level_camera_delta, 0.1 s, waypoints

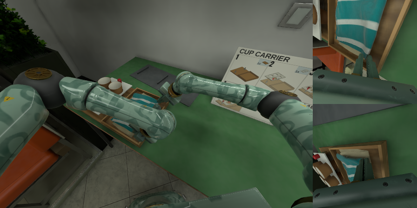R 20 434 406, -49 82 28, 71 57 -42, 2. L -89 434 214, -49 83 28, 72 56 -40, 10. Base. Head -9 49. Camera 484, 0 75 66, 100 0 0

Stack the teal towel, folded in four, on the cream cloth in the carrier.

R501499500500500499507 L500500500499500500502 B500500500
